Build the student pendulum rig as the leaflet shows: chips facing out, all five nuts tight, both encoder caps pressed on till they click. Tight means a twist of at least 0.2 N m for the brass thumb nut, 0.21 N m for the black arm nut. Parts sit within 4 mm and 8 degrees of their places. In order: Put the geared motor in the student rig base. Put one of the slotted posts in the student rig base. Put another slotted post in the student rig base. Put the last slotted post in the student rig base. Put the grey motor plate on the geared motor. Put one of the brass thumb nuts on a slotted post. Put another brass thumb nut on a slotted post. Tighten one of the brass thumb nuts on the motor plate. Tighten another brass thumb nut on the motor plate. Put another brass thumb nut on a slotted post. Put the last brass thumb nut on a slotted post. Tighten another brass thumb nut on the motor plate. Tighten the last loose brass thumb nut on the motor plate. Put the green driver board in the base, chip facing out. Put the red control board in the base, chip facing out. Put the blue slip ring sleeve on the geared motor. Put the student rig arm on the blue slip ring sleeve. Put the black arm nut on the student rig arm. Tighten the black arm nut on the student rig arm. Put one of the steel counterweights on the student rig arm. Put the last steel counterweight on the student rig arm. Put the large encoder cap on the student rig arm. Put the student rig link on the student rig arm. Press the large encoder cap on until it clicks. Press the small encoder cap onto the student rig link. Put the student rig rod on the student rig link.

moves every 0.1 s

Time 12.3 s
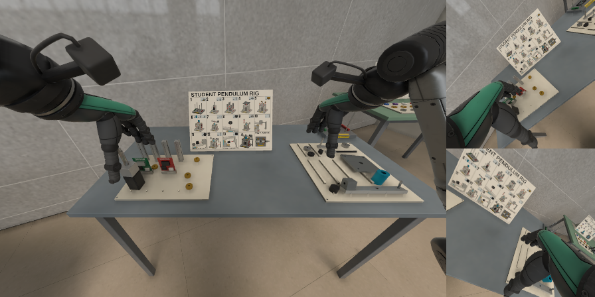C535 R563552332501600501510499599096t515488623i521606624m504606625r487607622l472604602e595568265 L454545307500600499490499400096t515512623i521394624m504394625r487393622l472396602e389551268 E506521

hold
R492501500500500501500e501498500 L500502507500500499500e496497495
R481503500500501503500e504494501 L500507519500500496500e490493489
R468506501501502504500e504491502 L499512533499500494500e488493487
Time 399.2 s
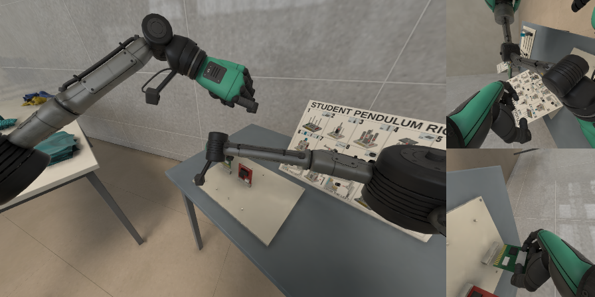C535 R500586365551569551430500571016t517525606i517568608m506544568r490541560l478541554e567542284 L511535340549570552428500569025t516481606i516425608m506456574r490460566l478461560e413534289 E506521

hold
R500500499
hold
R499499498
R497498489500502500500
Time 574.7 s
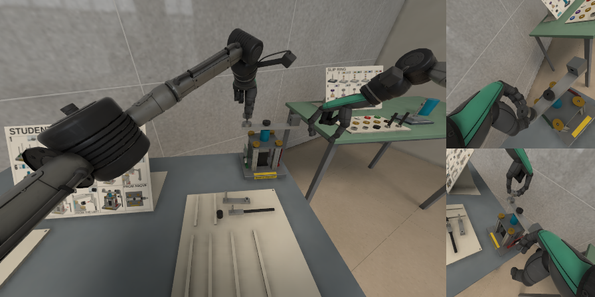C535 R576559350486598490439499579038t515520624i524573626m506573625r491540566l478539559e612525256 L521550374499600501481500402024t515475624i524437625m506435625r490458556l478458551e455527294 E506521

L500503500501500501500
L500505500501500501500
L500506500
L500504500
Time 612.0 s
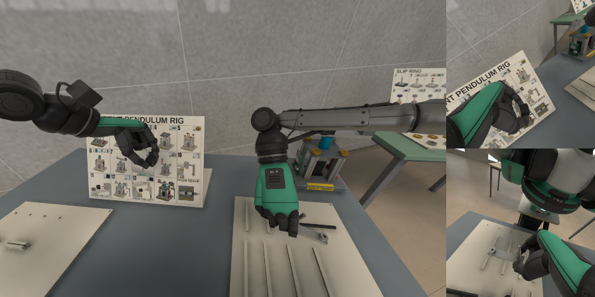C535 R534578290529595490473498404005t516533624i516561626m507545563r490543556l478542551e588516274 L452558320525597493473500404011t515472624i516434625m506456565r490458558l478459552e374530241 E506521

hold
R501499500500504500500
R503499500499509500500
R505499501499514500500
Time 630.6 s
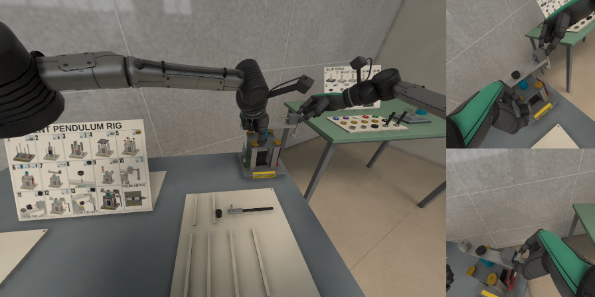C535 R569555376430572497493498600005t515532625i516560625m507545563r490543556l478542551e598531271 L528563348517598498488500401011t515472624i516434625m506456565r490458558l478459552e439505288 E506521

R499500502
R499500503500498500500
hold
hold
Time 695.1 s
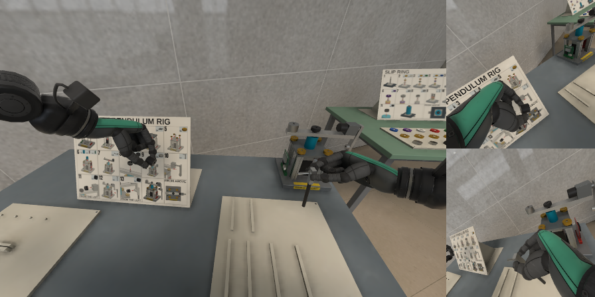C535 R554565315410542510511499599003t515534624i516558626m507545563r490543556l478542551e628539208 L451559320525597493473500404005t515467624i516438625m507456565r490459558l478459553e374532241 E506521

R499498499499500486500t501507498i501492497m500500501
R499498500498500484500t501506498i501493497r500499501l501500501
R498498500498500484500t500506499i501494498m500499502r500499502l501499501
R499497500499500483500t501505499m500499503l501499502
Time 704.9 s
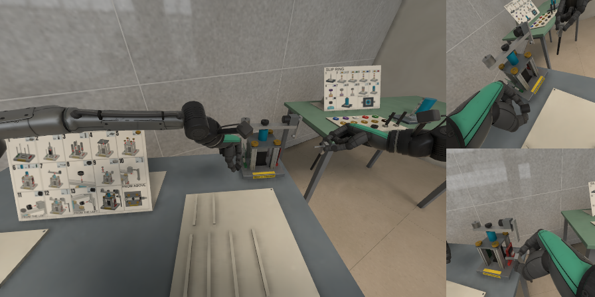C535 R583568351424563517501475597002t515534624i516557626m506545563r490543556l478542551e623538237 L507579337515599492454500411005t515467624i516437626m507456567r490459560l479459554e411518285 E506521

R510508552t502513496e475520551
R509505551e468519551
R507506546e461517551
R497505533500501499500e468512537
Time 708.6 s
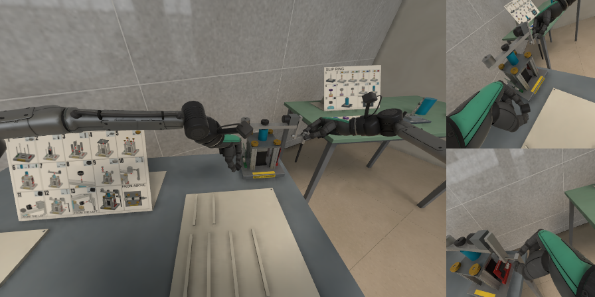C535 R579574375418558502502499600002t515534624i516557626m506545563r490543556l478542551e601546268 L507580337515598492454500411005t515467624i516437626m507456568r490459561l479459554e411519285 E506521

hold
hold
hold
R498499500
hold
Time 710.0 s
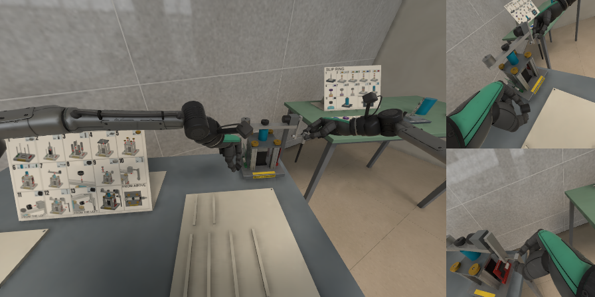C535 R580574375418557502502499600003t515534624i516557626m506545563r490543556l478542551e601546268 L507580337515598492454500411005t515467624i516437626m507456568r490459561l479459554e411519285 E506521

hold
hold
hold
hold
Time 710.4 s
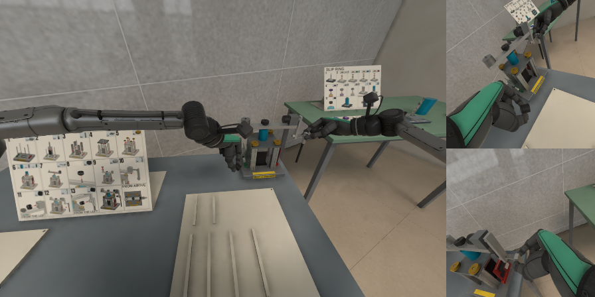C535 R580574375418558502502499600003t515534624i516557626m506545563r490543556l478542551e601546268 L507580337515598492454500411005t515467624i516437626m507456568r490459561l479459554e411519285 E506521

hold
hold
R501500500
hold
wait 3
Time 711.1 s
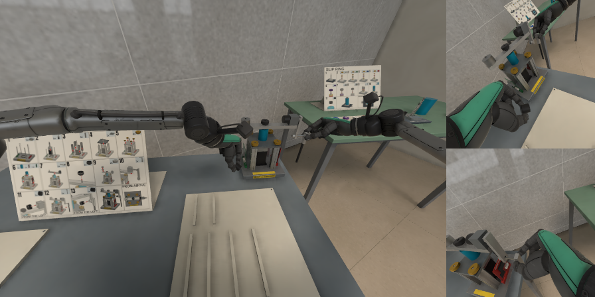C535 R580574375418558502502499600003t515534624i516557626m506545563r490543556l478542551e600546268 L507580337515598492454500411005t515467624i516437626m507456568r490459561l479459554e411519285 E506521

R500498500
R499498500
R498499500
R498500499
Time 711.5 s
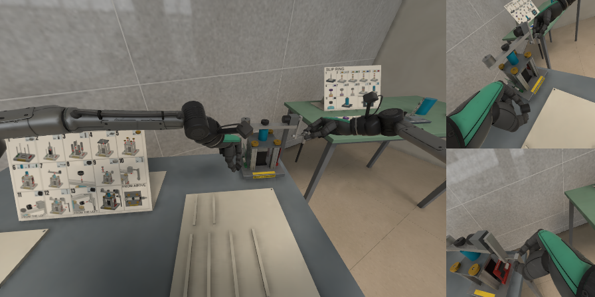C535 R580573375418558502502499600003t515534624i516557626m506545563r490543556l478542551e600546268 L507580337515598492454500411005t515467624i516437626m507456568r490459561l479459554e411519285 E506521

R498499499
hold
R499499500
R498500500500500501500
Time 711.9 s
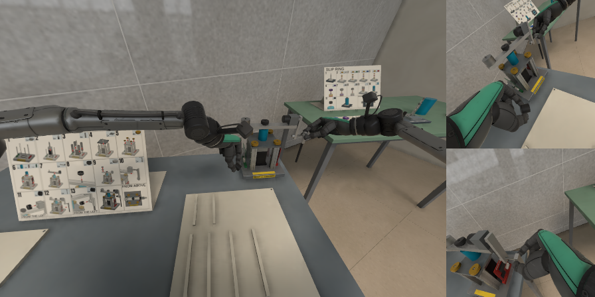C535 R579573375418558502502499600002t515534624i516557626m506545563r490543556l478542551e601546268 L507580337515598492454500411005t515467624i516437626m507456568r490459561l479459554e411519285 E506521

hold
hold
hold
hold
hold
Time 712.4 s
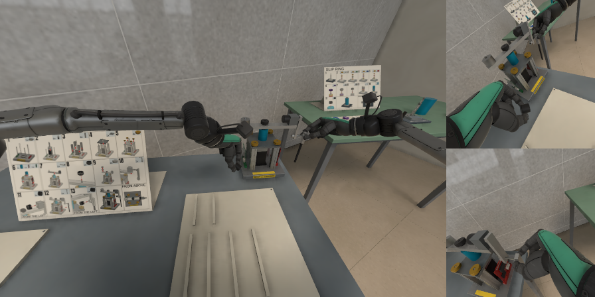C535 R579573375418557502502499600002t515534624i516557626m506545563r490543556l478542551e601546268 L507580337515598492454500411005t515467624i516437626m507456568r490459561l479459554e411519285 E506521

R500500500
Rt503514496i502487496
R499500500
hold
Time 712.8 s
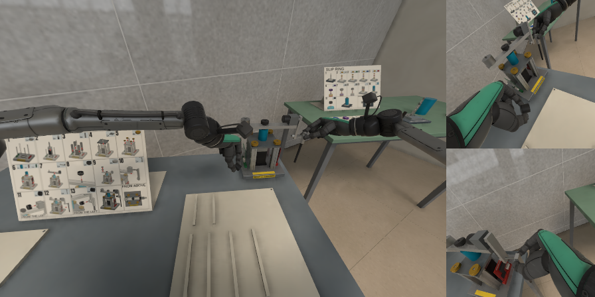C535 R579574375418557502502499600002t515534624i516558626m506545563r490543556l478542551e600546268 L507580337515598492454500411005t515467624i516437626m507456568r490459561l479459554e411519285 E506521

R499500499
hold
hold
R499499500
hold
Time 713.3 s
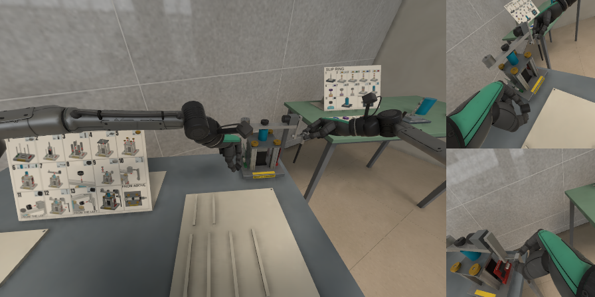C535 R579574375418557502502499600002t515534624i516558626m506545563r490543556l478542551e601546268 L507580337515598492454500411005t515467624i516437626m507456568r490459561l479459554e411519285 E506521

hold
R500499500
R502499500
R503499500
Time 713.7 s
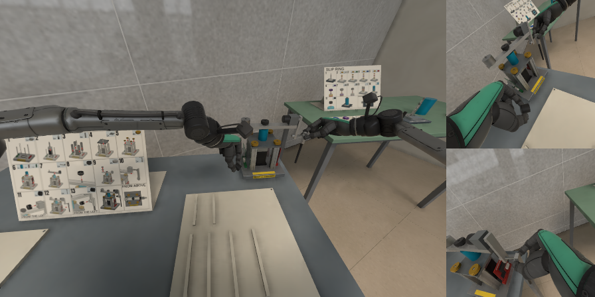C535 R580574375418557502502499600002t516534624i516558626m506545563r490543556l478542551e600546268 L507580337515598492454500411005t515467624i516437626m507456568r490459561l479459554e411519285 E506521

R503499500
R503499500
hold
hold
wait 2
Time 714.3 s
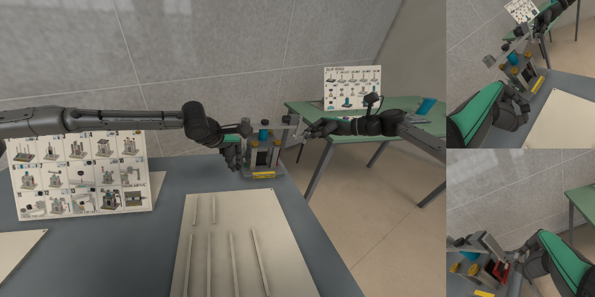C535 R581574375418557502502499600002t516534624i516558626m506545563r490543556l478542551e600546269 L507580337515598492454500411005t515467624i516437626m507456568r490459561l479459554e411519285 E506521

R499498499501500496500
R498498499503499493500
R499497499504499493500t501512496i502485495
R499497499503500494500
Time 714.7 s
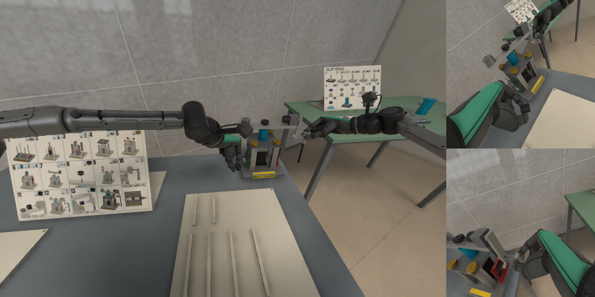C535 R580573375422563504501496600002t516534624i516558626m506545563r490543556l478542551e602545267 L507580337515598492454500411005t515467624i516437626m507456568r490459561l479459554e411519285 E506521

hold
hold
hold
hold
R499499501
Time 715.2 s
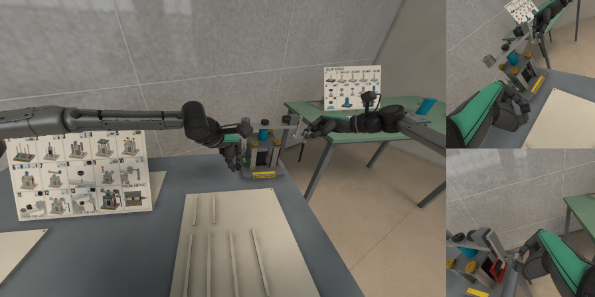C535 R580573375424565505501494600002t516534624i516557626m506545563r490543556l478542551e603545266 L507580337515598492454500411005t515467624i516437626m507456568r490459561l479459554e411519285 E506521

hold
R498499500
hold
R499499499
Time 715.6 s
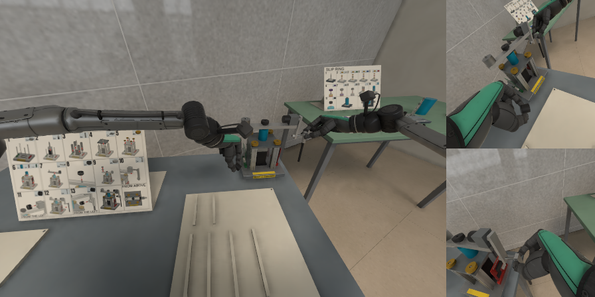C535 R580573375424565505501494600002t516534624i516557626m506545563r490543556l478542551e603545266 L507580337515598492454500411005t515467624i516437626m507456568r490459561l479459554e411519285 E506521

R499499500
R499499500
R499498500
R499498499
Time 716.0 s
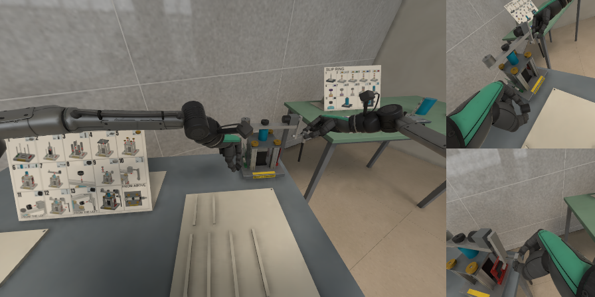C535 R579573375424565505501494600002t515534624i516557626m506545563r490543556l478542551e603545266 L507580337515598492454500411005t515467624i516437626m507456568r490459561l479459554e411519285 E506521

hold
hold
Lt500497499i501505498
hold
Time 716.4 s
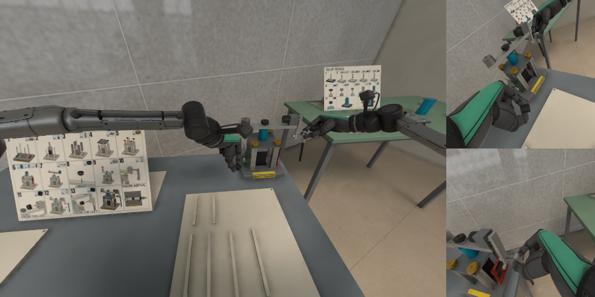C535 R579572375424565505502494600002t515534624i516557626m506545563r490543556l478542551e603544266 L507580337515598492454500411005t515467624i516438626m507456568r490459561l479459554e411519285 E506521

hold
hold
R500501500499500502500
R500503499498500505500
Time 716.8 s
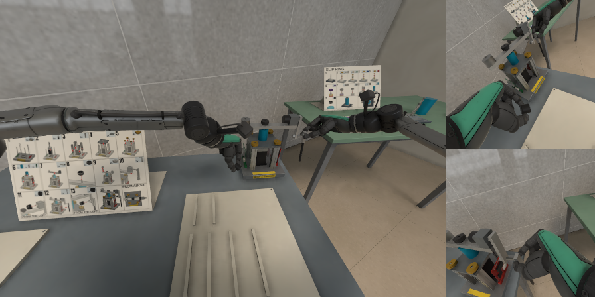C535 R579573375423564504501495600002t515534624i516557626m506545563r490543556l478542551e603545266 L507580337515598492454500411006t515468624i516439625m507456568r490459561l479459554e411519285 E506521

R499503499498501507500
R500502500500501507500
R499501500500500505500
R498501500
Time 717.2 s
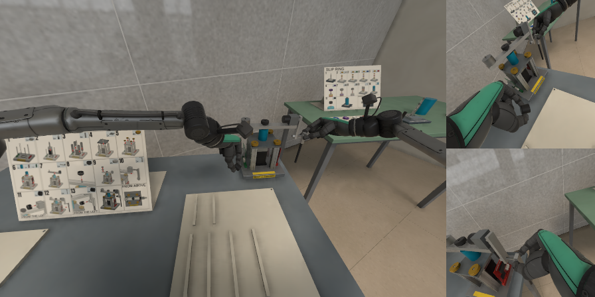C535 R579574375418557504503497600002t515534624i516557626m506545563r490543556l478542551e602547267 L507580337515598492454500411006t515468624i516439625m507456568r490459561l479459554e411519285 E506521

R496500499500500501500
R496500499
R497499499
R497499500
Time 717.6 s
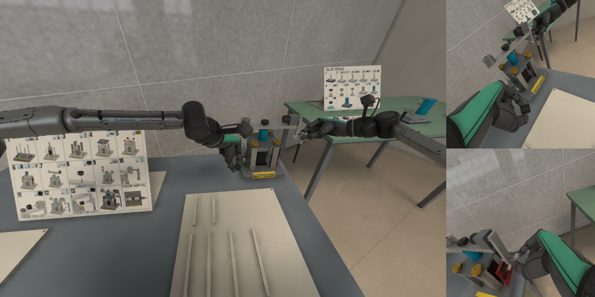C535 R577574375417556504502497600002t515534624i516557626m506545563r490543556l478542551e602547266 L507580337515598492454500411006t515468624i516439625m507456568r490459561l479459554e411519285 E506521

hold
hold
hold
R499500499500501501500 Lt501495499i500503500
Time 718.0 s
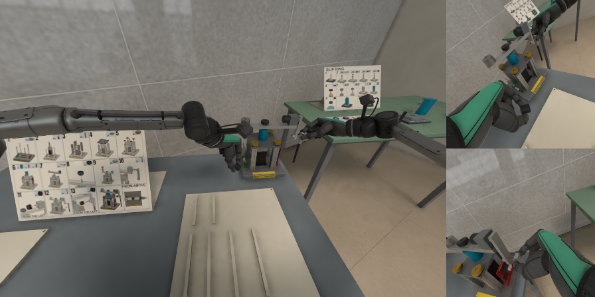C535 R577574375417556504503497600002t515534624i516557626m506545563r490543556l478542551e602547266 L507580337515598492454500411006t515468624i516439625m507456568r490459561l479459554e411519285 E506521

R497500499499501502500
R496500499499502502500
R495499499499502502500
R496499499499502502500e505497496
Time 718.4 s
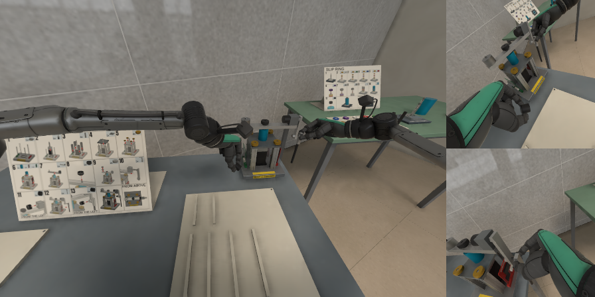C535 R575574375416554506505498600002t515534624i516557626m506545563r490543556l478542551e604548265 L507580337515598492454500411005t516467624i516437626m507456568r490459561l479459554e411519285 E506521

R495499499
R495499499
R494500499
hold
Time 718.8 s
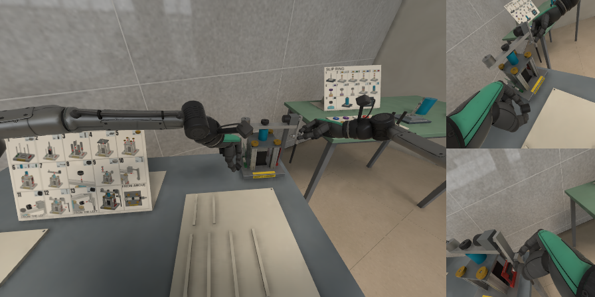C535 R573574375416553506506498600002t515534624i516557626m506545563r490543556l478542551e605547264 L507579337515598492454500411005t516467624i516437626m507456568r490459561l479459554e411518285 E506521

R498499500t500513496
hold
hold
hold
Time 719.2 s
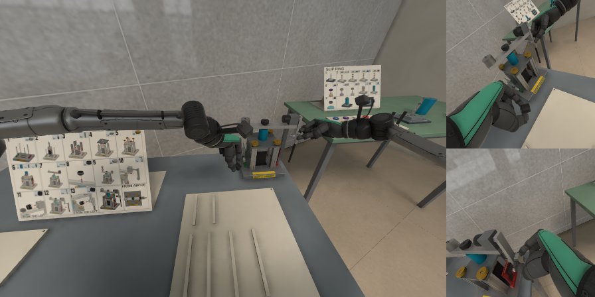C535 R573574375416553506506498600002t514534624i516557626m506545563r490543556l478542551e605547264 L507579337515598492454500411005t516467624i516437626m507456568r490459561l479459554e411518285 E506521

hold
hold
R498500499
hold
hold
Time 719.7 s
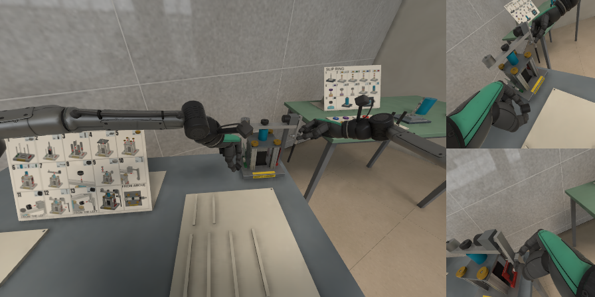C535 R572574375416553506506498600002t514534624i516557626m506545563r490543556l478542551e605547264 L507579337515598492454500411005t516467624i516437626m507456568r490459561l479459554e411518285 E506521

hold
R499499497
R499499493
R499499488t503513496i503485494
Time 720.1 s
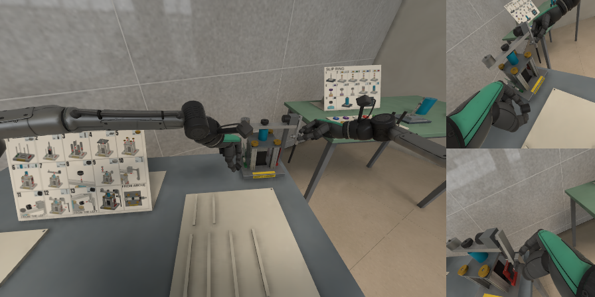C535 R572573373416553506506498600002t514534624i516557626m506545563r490543556l478542551e606547262 L507579337515598492454500411005t516467624i516437626m507456568r490459561l479459554e411518285 E506521

R499497485
R499495484
R499494484
R498493485
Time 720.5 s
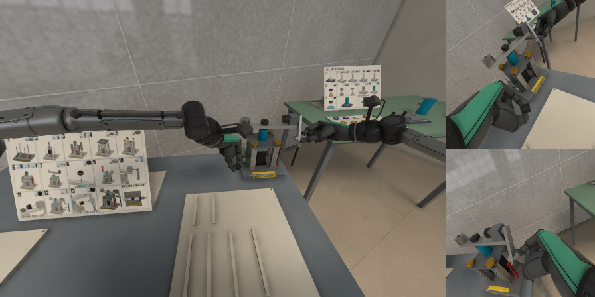C535 R572572366416553506506498600002t515534624i517557626m506545563r490543556l478542551e612547256 L507579337515598492454500411005t516467624i516437626m507456568r490459561l479459554e411518285 E506521

R499492486
R499492489
R499493492
Lt500497499i500505498
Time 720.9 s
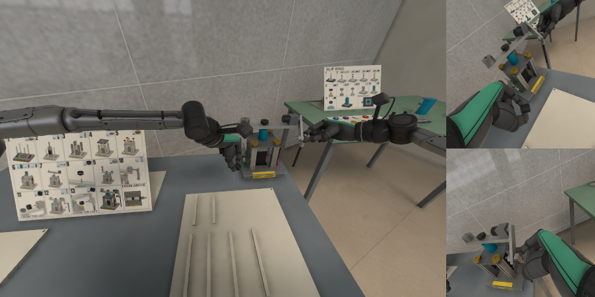C535 R572569362416553506506498600002t515534624i517557626m506545563r490543556l478542551e616546251 L507579337515598492454500411005t516467624i516437626m507456568r490459561l479459554e411518285 E506521

R499498498
R499499499500500500500
hold
hold
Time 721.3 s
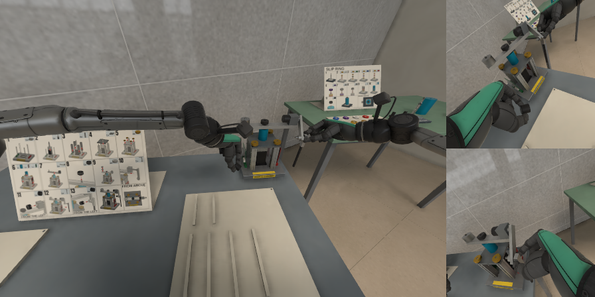C535 R572569362416553506507498600002t515534624i517557626m506545563r490543556l478542551e616545251 L507579337515598492454500411006t515468624i515439625m507456568r490459561l479459554e411518285 E506521

L507496503503498497500
L515493506506497493500
L523492509509496490500
L527491512511495489500
